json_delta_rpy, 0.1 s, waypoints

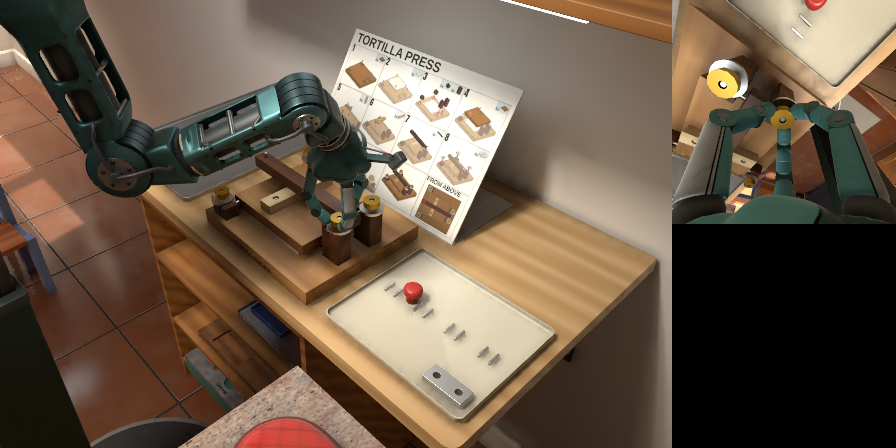R 400 -229 125, 0 0 -100, -100 -2 0, 23, tips 0 -21 152, 16 9 152, -18 10 152. Base. Camera -171 -780 723, 57 55 -61, 69 -72 -1

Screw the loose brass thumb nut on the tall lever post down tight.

{"arm": {"position": {"x": 1.5, "y": 2.3, "z": 0.0}, "rotation": {"roll": 0.2, "pitch": 0.1, "yaw": 0.3}, "grip": 0.21, "thumb": {"thumb_x": 0.0, "thumb_y": -2.2, "thumb_z": -0.4}, "index": {"index_x": 3.3, "index_y": 1.9, "index_z": -0.4}, "middle": {"middle_x": -3.8, "middle_y": 2.0, "middle_z": 0.1}}}
